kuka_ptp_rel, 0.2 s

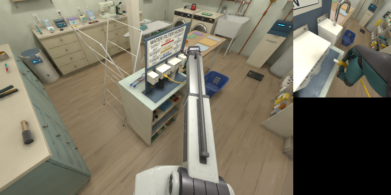R joints 12 97 283 -7 -70 42, 883 -164 1094, 4 29 -96, 66 -72 -19, 0, tips 17 37 104, 19 60 105, 7 33 70, -8 29 64, -17 31 56. Torso joints 704. Base. Head 0 49. Camera 33 170 1682, 66 0 -75, 0 -100 0

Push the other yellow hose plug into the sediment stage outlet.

PTP_REL {A1 -0.60, A2 -0.03, A3 7.0, A4 0.26, A5 0.01, A6 0.04}
GRIP(0.1)
SET_thumb({thumb_x -0.2, thumb_y -0.6, thumb_z 1.6})
